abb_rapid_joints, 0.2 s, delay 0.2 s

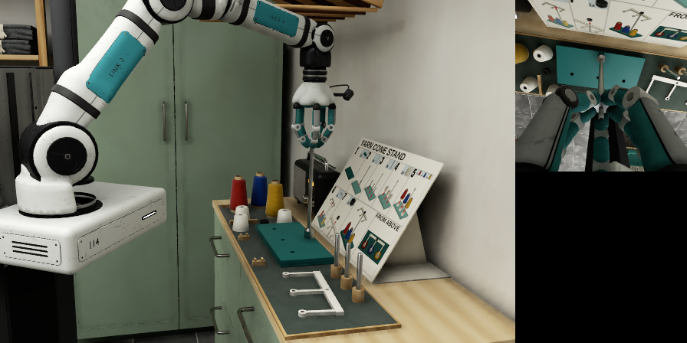R joints -54 30 74 0 76 158, 423 497 280, -1 0 -100, -25 -97 0, 12, tips 0 -14 146, 14 -5 146, 8 11 146, -8 11 147, -13 -4 146. Torso joints 661. Base. Camera 691 -740 463, -31 93 -20, 95 32 1
MoveAbsJ [-53.7,30.2,73.9,0.2,76.1,158.3], vmax, fine, tool0;
g_MoveTo 11.9;
Set_thumb [0.0,-14.2,146.3];
Set_index [13.5,-4.8,146.3];
Set_middle [8.5,11.1,146.4];
Set_ring [-7.7,11.3,146.7];
Set_little [-13.2,-4.0,146.3];
Set_torso [661.3];
Set_base [0.0,0.0,0.0];

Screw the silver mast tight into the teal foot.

MoveAbsJ [-53.8,30.1,73.8,0.0,76.2,168.4], vmax, fine, tool0;
g_MoveTo 12.3;
Set_thumb [0.0,-15.2,146.3];
Set_index [14.6,-4.7,146.4];
Set_middle [8.5,12.2,146.4];
Set_ring [-7.8,12.3,146.7];
Set_little [-14.3,-4.0,146.3];
Set_base [-0.1,0.1,0.0];
